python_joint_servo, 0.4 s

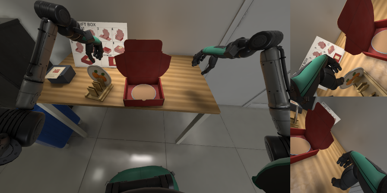R joints 30 45 7 110 59 -82 -6, 545 -331 955, 16 7 -99, 92 35 17, 47, tips 15 16 124, 21 78 125, 4 77 125, -12 78 121, -28 80 109. L joints 65 20 -24 86 35 -92 -13, 648 172 969, 9 20 -98, -83 55 3, 21, tips 15 -29 124, 21 -65 126, 4 -65 125, -12 -65 122, -27 -67 109. Torso joints 203. Base. Camera 158 -10 1245, 63 -9 -77, -12 -99 2
right.servo_j([0.532, 0.787, 0.117, 1.927, 1.034, -1.439, -0.112])
right.gripper.move(0.047)
right.move_thumb(0.015, 0.016, 0.124)
right.move_index(0.021, 0.078, 0.125)
right.move_middle(0.004, 0.077, 0.125)
right.move_ring(-0.012, 0.078, 0.121)
right.move_little(-0.028, 0.080, 0.109)
left.servo_j([1.132, 0.357, -0.427, 1.504, 0.619, -1.606, -0.219])
left.gripper.move(0.021)
left.move_thumb(0.015, -0.029, 0.124)
left.move_index(0.021, -0.065, 0.126)
left.move_middle(0.004, -0.065, 0.125)
left.move_ring(-0.012, -0.065, 0.122)
left.move_little(-0.027, -0.067, 0.109)
torso.move(0.203)
base.move(0.000, 0.000, 0.000)

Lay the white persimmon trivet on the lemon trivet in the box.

left.servo_j([1.048, 0.379, -0.427, 1.500, 0.604, -1.521, -0.235])
left.gripper.move(0.011)
left.move_thumb(0.016, -0.038, 0.122)
left.move_index(0.021, -0.059, 0.124)
left.move_middle(0.004, -0.062, 0.125)
left.move_ring(-0.012, -0.062, 0.122)
left.move_little(-0.027, -0.065, 0.109)
base.move(0.000, 0.000, 0.001)
